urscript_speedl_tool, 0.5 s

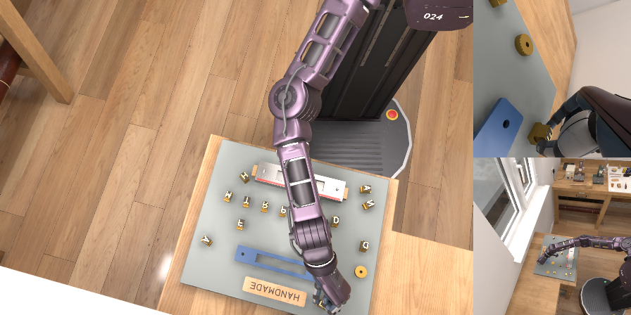R 187 1022 44, -28 83 -48, 87 0 -50, 7, tips 12 26 105, 13 54 106, 5 37 63, -8 34 56, -18 33 50. Base. Camera 1071, 0 94 35, 100 0 0

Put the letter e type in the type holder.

speedl(in_tool([-0.010, 0.000, -0.014, 0.00, 0.00, 0.00]), a=5)
rq_move(255)
set_thumb([0.004, 0.025, -0.009])
set_index([0.004, -0.018, -0.008])
set_middle([0.000, 0.000, -0.006])
set_ring([0.000, -0.001, -0.005])
set_little([0.002, 0.000, -0.006])
set_base([0.000, 0.000, 0.000])
